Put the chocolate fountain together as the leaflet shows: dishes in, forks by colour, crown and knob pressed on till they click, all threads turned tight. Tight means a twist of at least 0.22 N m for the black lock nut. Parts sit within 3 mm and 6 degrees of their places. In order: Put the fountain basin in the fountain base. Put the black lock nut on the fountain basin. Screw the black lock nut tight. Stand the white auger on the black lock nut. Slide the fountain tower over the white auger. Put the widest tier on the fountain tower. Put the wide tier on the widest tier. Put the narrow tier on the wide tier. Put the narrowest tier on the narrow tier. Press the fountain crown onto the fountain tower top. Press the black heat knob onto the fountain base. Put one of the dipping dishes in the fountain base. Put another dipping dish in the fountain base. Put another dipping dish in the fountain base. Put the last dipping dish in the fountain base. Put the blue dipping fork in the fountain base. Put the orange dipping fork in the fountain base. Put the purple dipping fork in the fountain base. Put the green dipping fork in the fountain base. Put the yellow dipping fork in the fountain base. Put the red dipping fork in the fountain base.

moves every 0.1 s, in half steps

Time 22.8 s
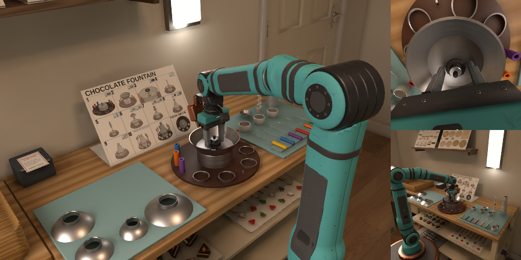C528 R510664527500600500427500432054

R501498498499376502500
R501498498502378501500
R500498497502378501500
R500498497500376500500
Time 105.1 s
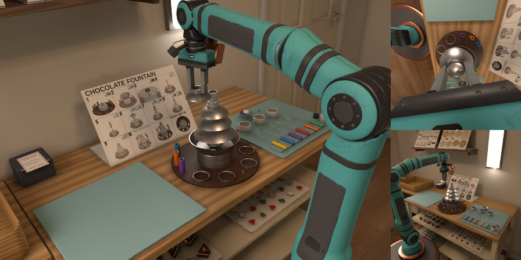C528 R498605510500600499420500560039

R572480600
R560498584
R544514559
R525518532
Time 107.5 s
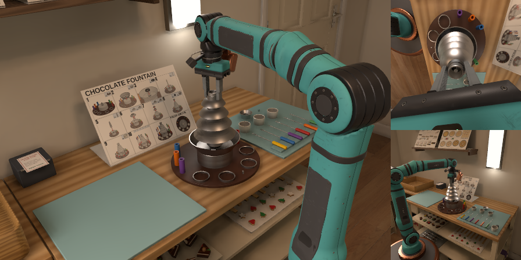C528 R510619527500600500420500560039

hold
hold
hold
R500500497500500500513
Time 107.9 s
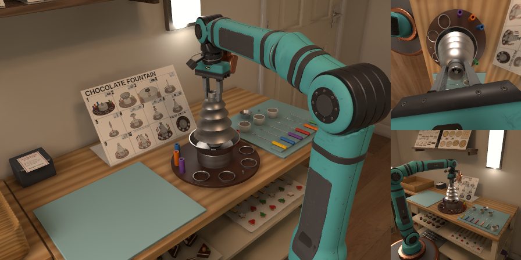C528 R510620527500600500420500560039

hold
hold
R501496498
R501494498
R501478498
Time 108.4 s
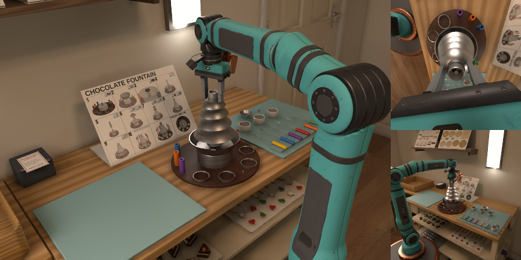C528 R510620527500600500420500560052

R503462503
R510458516
R518468537
R530494563501500498500
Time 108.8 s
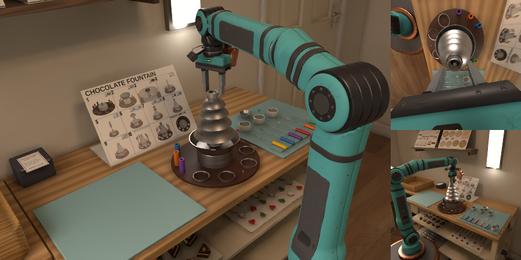C528 R511614530500600500420500560052

R540520585503500497523
R547542596505500497500
R548554600505500497500
R548560597505500497500
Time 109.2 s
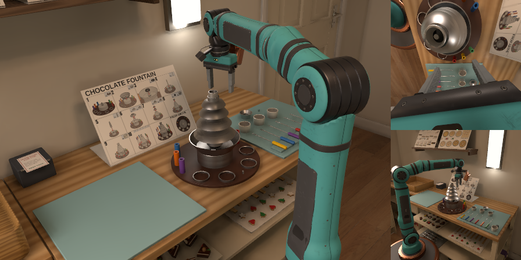C528 R519620547501600502420500560075

R548562597507500495500
R547564596507500495500
R547566596507500495500
R545568595507500495500
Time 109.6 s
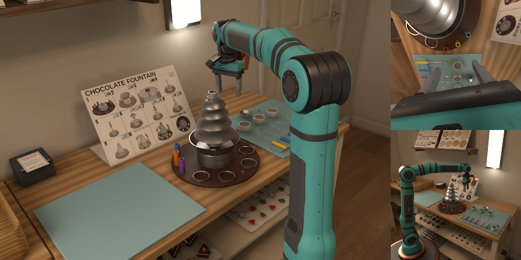C528 R527632564504600505420500560075

R545568595508500494500
R545568592508500494500
R545570592507500495500
R545572592507500495500
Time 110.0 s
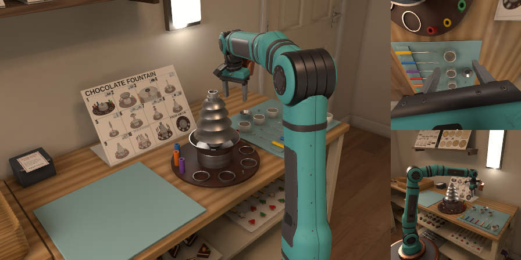C528 R535645582507599508420501560075

R545574592507500495500
R541574591508500497500
R542574589
R539570584505500497500
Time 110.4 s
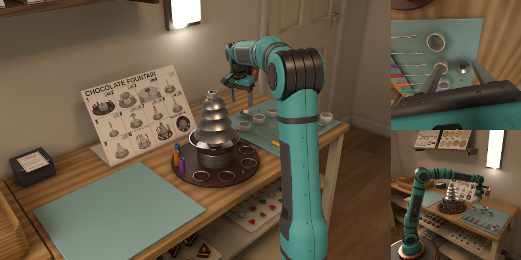C528 R542657596509599511420500560075

R535566575505500497500
R527554558
R518540537
R510522516
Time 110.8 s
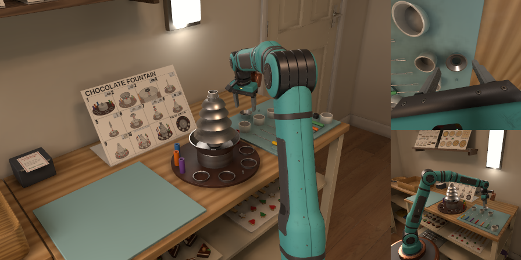C528 R548669610510599513420500560075

R503508505501500498500
hold
hold
hold
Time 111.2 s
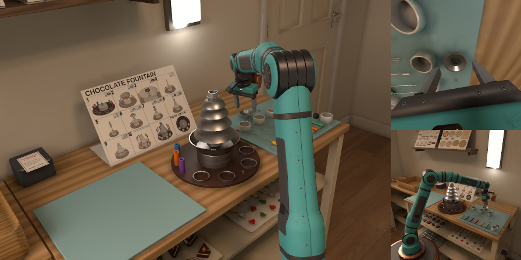C528 R548671611511599513420500560075

R501510498
R501522498
R501530498
R500526497
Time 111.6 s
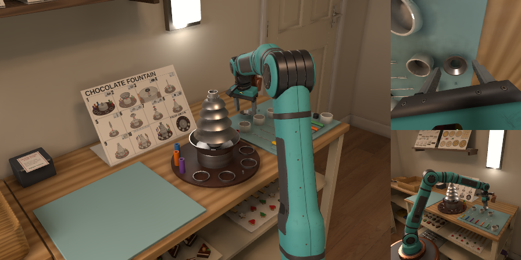C528 R549675611511599513420500560075

R501516496
R501508496
hold
hold
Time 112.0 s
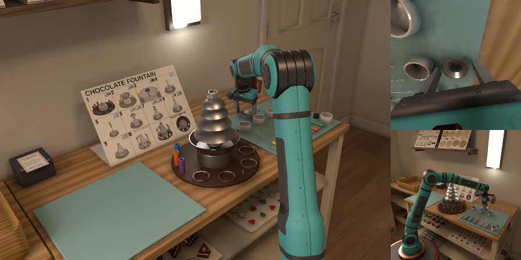C528 R549677611511599513420500560075

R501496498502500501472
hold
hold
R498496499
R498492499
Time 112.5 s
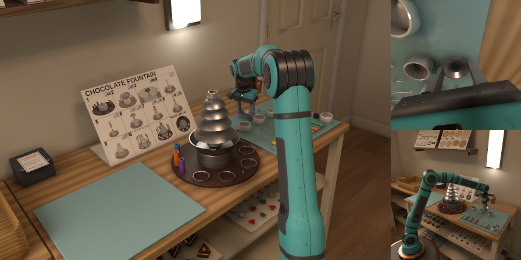C528 R549677611510599514420500560056

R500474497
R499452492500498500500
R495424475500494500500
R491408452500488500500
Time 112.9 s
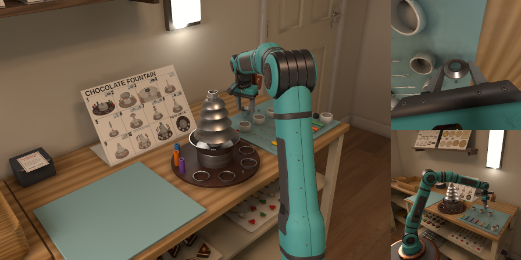C528 R548670610510599514419500559056

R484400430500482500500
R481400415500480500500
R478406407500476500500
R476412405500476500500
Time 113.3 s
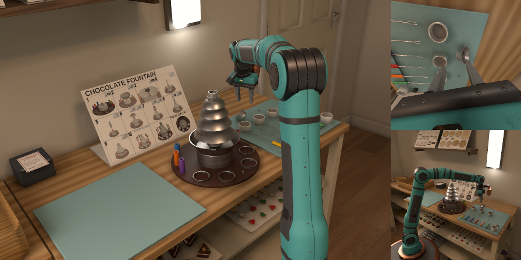C528 R545653596508598516413500549047

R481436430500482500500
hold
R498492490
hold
